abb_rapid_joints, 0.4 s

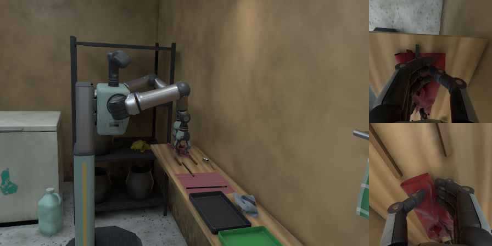R joints 110 5 -123 95 -57 20 17, 500 -3 27, -4 0 -100, -95 30 3, 19, tips 0 -18 144, 23 18 146, 0 18 146, -23 17 146. L joints 110 34 -122 101 -67 13 -26, 539 200 46, 0 -1 -100, 100 -2 0, 0, tips 0 6 143, 23 -3 144, 0 -11 147, -23 -2 144. Torso joints 708. Base. Camera -91 -1903 691, 29 93 -23, 96 -29 6
T_ROB_R: MoveAbsJ [110.3,4.7,-123.0,94.7,-57.3,19.6,16.9], vmax, fine, tool0;
T_ROB_R: g_MoveTo 18.8;
T_ROB_R: Set_thumb [0.0,-18.3,144.1];
T_ROB_R: Set_index [23.0,17.7,146.2];
T_ROB_R: Set_middle [0.0,18.3,146.2];
T_ROB_R: Set_ring [-23.0,17.2,146.4];
T_ROB_L: MoveAbsJ [110.2,33.6,-121.6,100.7,-66.8,12.6,-25.9], vmax, fine, tool0;
T_ROB_L: g_MoveTo 0.0;
T_ROB_L: Set_thumb [0.0,5.5,142.9];
T_ROB_L: Set_index [23.0,-2.8,143.9];
T_ROB_L: Set_middle [0.0,-10.6,147.1];
T_ROB_L: Set_ring [-23.0,-2.4,143.9];
Set_torso [707.6];
Set_base [0.0,0.0,0.0];

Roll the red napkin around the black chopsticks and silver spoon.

T_ROB_R: MoveAbsJ [110.1,4.7,-123.1,94.7,-57.2,19.4,17.0], vmax, fine, tool0;
T_ROB_R: g_MoveTo 17.9;
T_ROB_R: Set_thumb [0.0,-17.8,145.5];
T_ROB_R: Set_index [23.0,16.7,146.7];
T_ROB_R: Set_middle [0.0,16.4,146.8];
T_ROB_R: Set_ring [-23.0,16.3,147.2];
T_ROB_L: Set_thumb [0.0,0.1,140.5];
T_ROB_L: Set_index [23.0,-3.0,143.9];
T_ROB_L: Set_middle [0.0,-2.5,144.1];
T_ROB_L: Set_ring [-23.0,-2.5,143.9];
